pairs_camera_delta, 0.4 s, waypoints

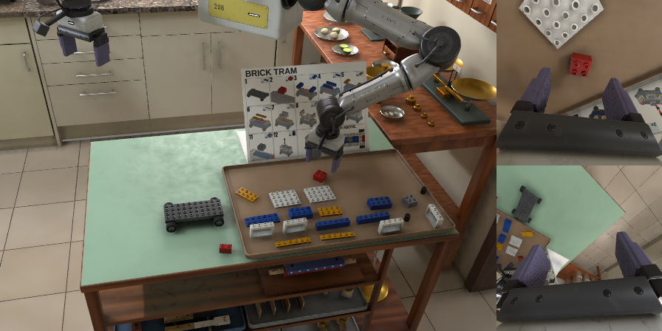R -393 -270 1181, -4 79 61, -88 -31 36, 94. L 226 -13 1480, -3 79 61, -83 -36 43, 74. Base. Camera 958, 4 -79 -61

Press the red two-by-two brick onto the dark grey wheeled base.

L: position x=-3 y=+38 z=+29 rotation rx=-0.1 ry=+0.6 rz=+0.5 grip=-26 | base forward=+0 left=+0 turn_left=+0.0
